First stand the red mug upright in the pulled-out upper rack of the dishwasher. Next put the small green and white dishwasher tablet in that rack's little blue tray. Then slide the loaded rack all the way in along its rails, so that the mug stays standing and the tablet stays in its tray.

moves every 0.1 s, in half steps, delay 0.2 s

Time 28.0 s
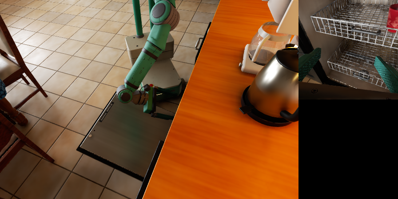C551 R517700400588547504495519402128e504604451

hold
R500500500
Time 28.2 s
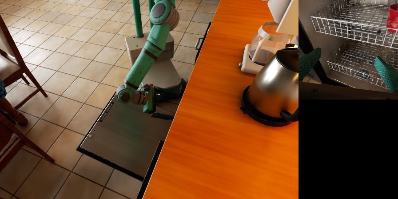C551 R517700400588547505495519402128e504604451

hold
hold
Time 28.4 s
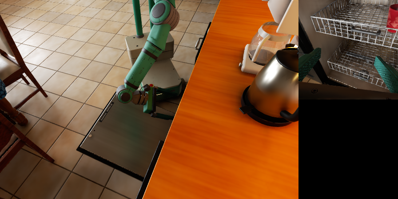C551 R517700400588547505495519402128e504604451

hold
hold
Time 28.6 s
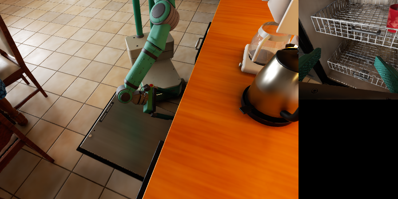C551 R517700400588547505495519402128e504604451

hold
hold
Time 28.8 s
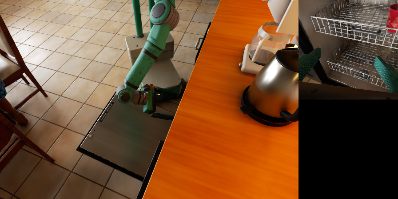C551 R517700400588547505495519402128e504604451

done
